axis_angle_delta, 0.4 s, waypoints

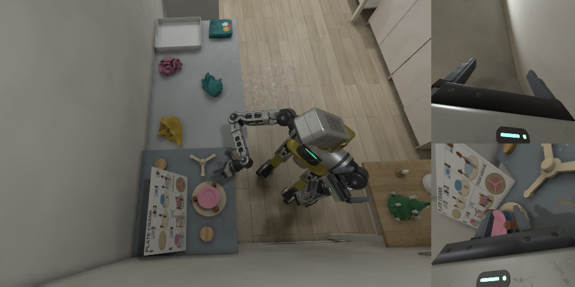R 519 -284 991, 77 -41 -49, -63 -38 -67, 43. L 222 179 1440, -19 31 93, 19 94 -28, 110. Base. Camera 691 -27 2233, -23 -30 -93, -75 66 -3

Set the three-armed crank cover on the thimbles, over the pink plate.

right position: -1.1 -5.9 -0.5; rotation: -0.57 0.73 0.38 22.4; gripper: 4.7
left position: 0.0 0.0 0.0
